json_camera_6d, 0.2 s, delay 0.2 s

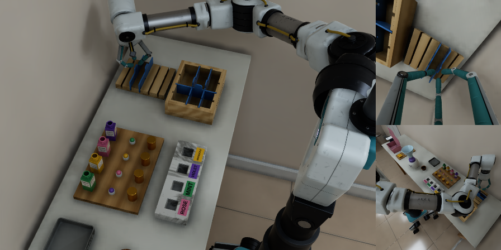R -185 -224 1567, 2 40 92, -96 -25 13, 19, tips 0 -16 199, 14 8 199, -14 8 199. Base. Camera 1202, 5 -61 -79
{"arm": {"position": [-0.185, -0.224, 1.567], "rotation": [-0.282, 0.883, -0.376, -0.959, -0.250, 0.133], "gripper": 0.019, "thumb": [0.000, -0.016, 0.199], "index": [0.014, 0.008, 0.199], "middle": [-0.014, 0.008, 0.199]}, "base": [0.000, 0.000, 0.000]}

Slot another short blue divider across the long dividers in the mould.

{"arm": {"position": [-0.186, -0.216, 1.578], "rotation": [-0.280, 0.884, -0.375, -0.960, -0.250, 0.129], "gripper": 0.011, "thumb": [0.000, -0.012, 0.199], "index": [0.010, 0.006, 0.199], "middle": [-0.010, 0.005, 0.199]}, "base": [0.000, 0.000, 0.000]}
